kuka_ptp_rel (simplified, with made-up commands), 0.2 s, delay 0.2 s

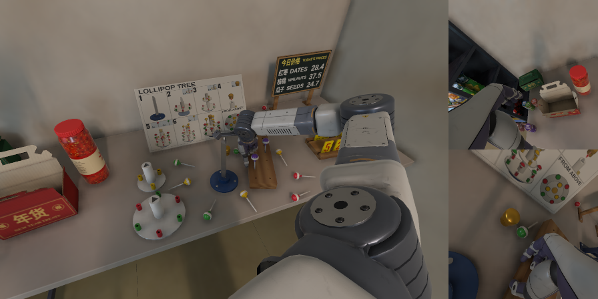R joints 54 80 -78 89 57 -62 65, 449 -582 25, -28 6 -96, 65 -72 -24, 22, tips 17 22 124, 16 73 126, 6 44 74, -10 41 66, -22 39 60. L joints 117 18 -74 68 77 -98 47, 624 81 547, 0 0 -100, -100 0 0, 96, tips 15 12 123, 21 -106 124, 4 -106 125, -13 -107 122, -28 -104 102. Torso joints 694. Base. Head -48 42. Camera 106 -62 632, 50 -56 -66, -75 -66 0

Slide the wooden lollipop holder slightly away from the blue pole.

R: GRIP(23.5)
R: SET_index({index_x 0.8, index_y -0.2, index_z -1.0})
